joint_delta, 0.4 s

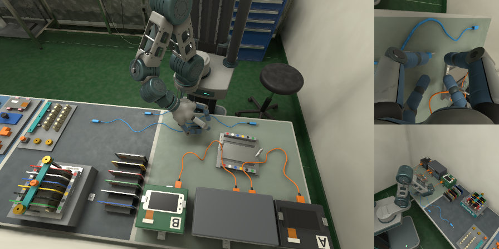R joints -1 27 7 144 -54 47 -49, 410 141 46, -17 68 -71, 57 66 50, 44, tips 0 -32 157, 31 0 157, 0 31 158, -31 0 157. Torso joints 518. Base. Camera 822 217 689, -51 -18 -84, -34 94 0

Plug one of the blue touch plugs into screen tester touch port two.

R450585506529537508423500t500500500i500500500m500500500r500500500 B500500500
